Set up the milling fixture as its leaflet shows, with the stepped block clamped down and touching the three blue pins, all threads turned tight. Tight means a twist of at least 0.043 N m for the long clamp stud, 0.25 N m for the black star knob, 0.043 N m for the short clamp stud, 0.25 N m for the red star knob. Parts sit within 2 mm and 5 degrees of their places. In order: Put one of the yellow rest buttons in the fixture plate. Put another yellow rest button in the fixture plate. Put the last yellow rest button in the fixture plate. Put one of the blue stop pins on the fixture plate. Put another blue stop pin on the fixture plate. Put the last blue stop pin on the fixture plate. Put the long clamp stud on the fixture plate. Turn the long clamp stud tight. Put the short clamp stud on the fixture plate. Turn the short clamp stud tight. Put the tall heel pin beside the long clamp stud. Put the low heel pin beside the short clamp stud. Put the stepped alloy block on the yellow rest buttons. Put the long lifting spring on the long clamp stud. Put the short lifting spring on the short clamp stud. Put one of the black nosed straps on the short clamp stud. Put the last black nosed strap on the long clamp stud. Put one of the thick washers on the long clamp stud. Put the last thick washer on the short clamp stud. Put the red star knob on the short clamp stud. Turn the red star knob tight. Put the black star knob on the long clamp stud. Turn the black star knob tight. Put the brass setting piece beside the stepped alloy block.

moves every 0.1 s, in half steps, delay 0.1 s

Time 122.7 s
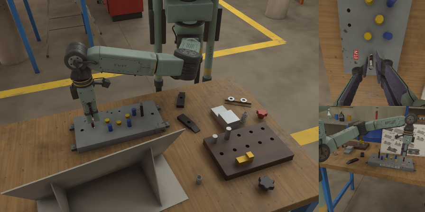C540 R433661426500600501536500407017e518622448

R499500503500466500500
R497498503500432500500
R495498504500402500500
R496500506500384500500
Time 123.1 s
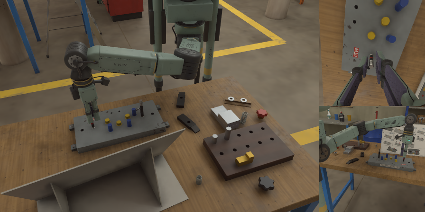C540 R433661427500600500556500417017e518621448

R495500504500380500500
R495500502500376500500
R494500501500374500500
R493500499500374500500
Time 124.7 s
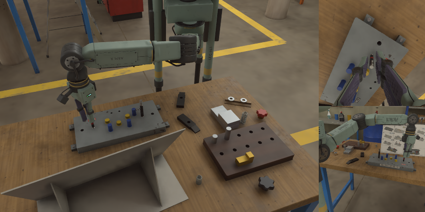C540 R431660425500600500419500559017e516609453

R507502497500378500500e506498499
R506498499500376500500e505502498
R505500502500374500500
R506502504500378500500e507504497
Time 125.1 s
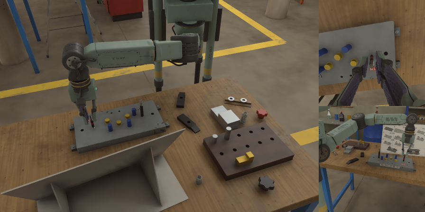C540 R432660425500600500404500474017e518609452

R506498504500378500500e507504497
R504500505500380500500
R502500505500396500500
R501500506500424500483
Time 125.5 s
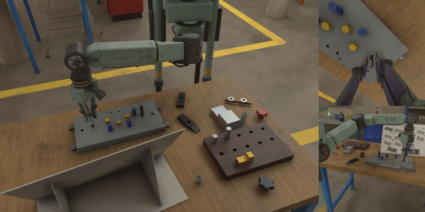C540 R433660425500600500458500409017e519609452

R503500501500458500500
R500500500500482500500
hold
hold
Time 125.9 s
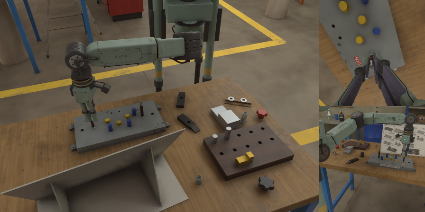C540 R434661426500600500493500400009e520607453

hold
R499500498500506500500
R498500496500536500500
R498500495500568500500
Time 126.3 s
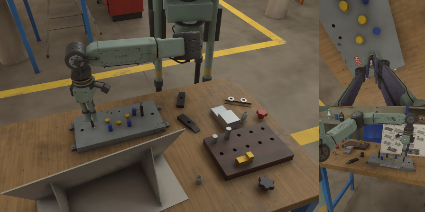C540 R434661426500600500492500400008e519607453

R498500495500598500500
R495500494500614500500
R493500494501626502500
R494500496501626502500
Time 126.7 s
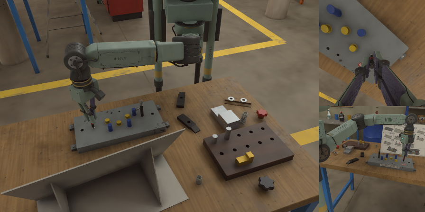C540 R433661425500600500436500423008e519610452

R493500499501622502500
R493500499500626500500
R492500501500624500500
R493500503501624502500
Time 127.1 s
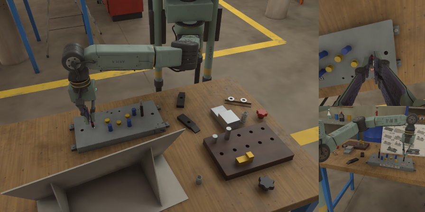C540 R432661424500600500400500501008e517615450

R494500505501624502500
R496500506500622500500
R496500506500626500500
R499500507500626500500
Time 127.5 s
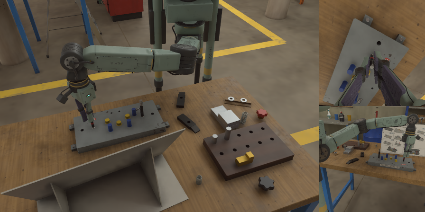C540 R431661425500600500437500578008e516618449

R501500506502624499500
R501500506502622499500
R503500507502624499500
R505500506500624500500e506496499
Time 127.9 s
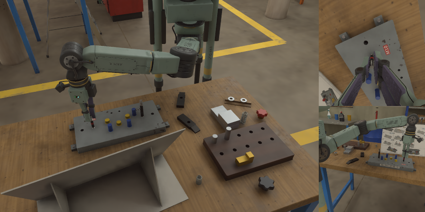C540 R430661426500600500520500598008e515620449

R506500504502622499500e507494501
R508500503502624499500
R507500501500626500500
R507500501500624500500e506498499
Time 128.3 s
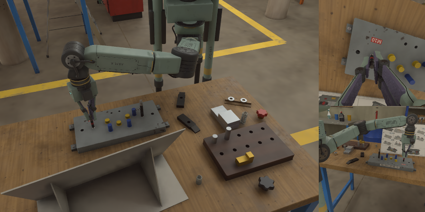C540 R431661428500600500589500546008e517621448

R508500499500624500500e507490501
R507500497500622500500e506496499
R506500495500622500500
R506500493500618500500
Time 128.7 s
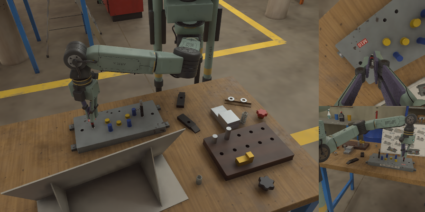C540 R433661428500600500592500461008e518620448

R504500494500600500500
R502500495498576501500
R501500497498544501500
hold
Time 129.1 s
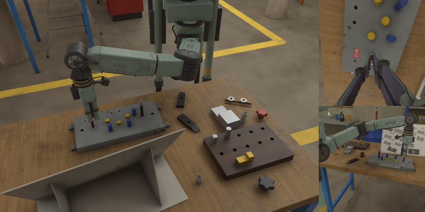C540 R433661427500600501543501410008e518623448

hold
hold
R499500498500500500510
R499500498500500500509
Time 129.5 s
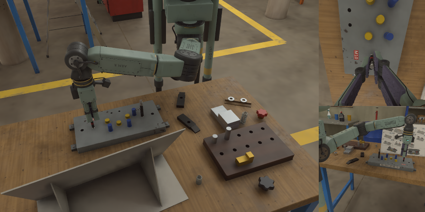C540 R433661427500600500536500407008e519623447

hold
hold
R499498503500482500500
R499498503500448500500
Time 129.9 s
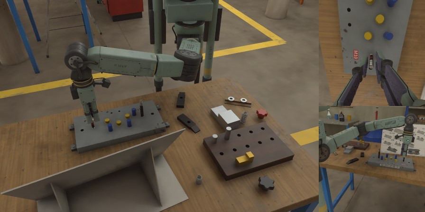C540 R433661426500600500537500407017e518623447

R497500503500414500500
R497500503500394500500
R495498504500384500500
R495498504500378500500
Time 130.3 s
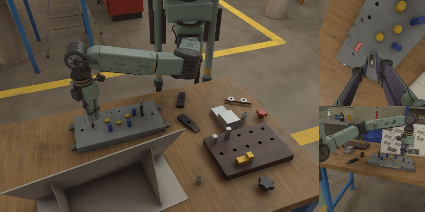C540 R433661427500600500585500447017e518621448

R492500501500376500500
R493500499500374500500
R493500499500378500500
R495500498500376500500
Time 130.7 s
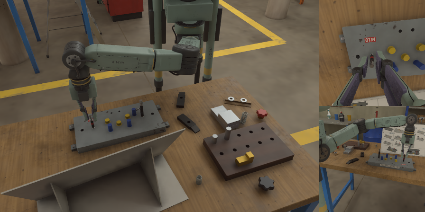C540 R431661427500600500595500531017e518618449

R494500496500374500500
R496500495500378500500
R498500495500376500500
R499500494500378500500
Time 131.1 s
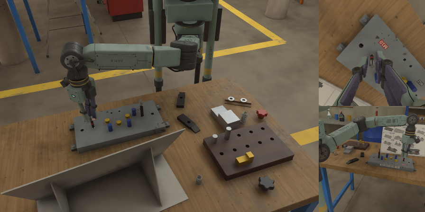C540 R430661427500600500537500593017e516614450

R499500494500374500500
R501500493500376500500
R502498495498376501500
R504500494500374500500e505496502
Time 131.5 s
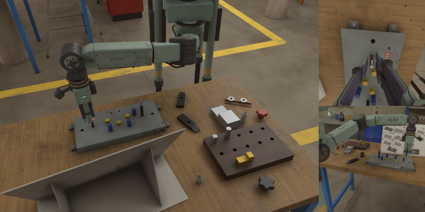C540 R430661425500600500452500588017e516611452

R505500496500374500500e504504498
R506502495500376500500
R506498499500376500500e508502499
R507498501500376500500
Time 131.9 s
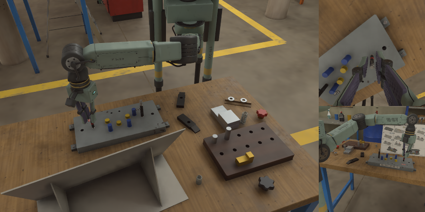C540 R432661424500600500402500519017e517609452

R507502501500374500500e506498499
R507500501500376500500e507502497
R506500504500376500500
R504500505500374500500
